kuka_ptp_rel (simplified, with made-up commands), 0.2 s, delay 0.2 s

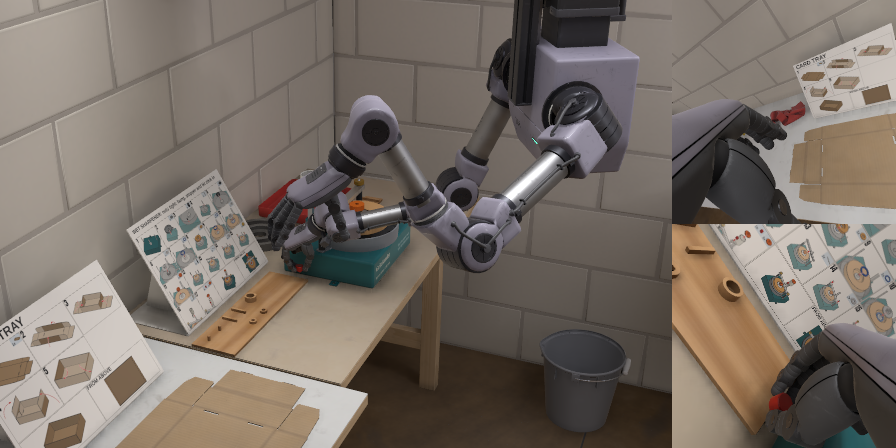R joints 17 2 62 -25 -49 24, 564 -353 53, -8 -21 -97, 96 -29 -1, 13, tips 15 33 124, 22 61 125, 5 60 125, -12 42 56, -28 39 51. L joints 54 27 96 28 -112 3, 593 425 527, 0 0 -100, -100 0 0, 96, tips 15 12 123, 26 -105 124, 5 -106 125, -16 -106 122, -40 -102 103. Torso joints 663. Base. Camera 699 1799 1202, -10 -90 -43, -99 11 -1

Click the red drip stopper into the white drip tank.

R: PTP_REL {A1 0.29, A2 2.50, A3 8.62, A4 7.62, A5 -7.44, A6 -7.28}
R: GRIP(0.0)
L: PTP_REL {A1 0.08, A2 0.03, A3 -0.10, A4 -0.01, A5 0.02, A6 -0.08}
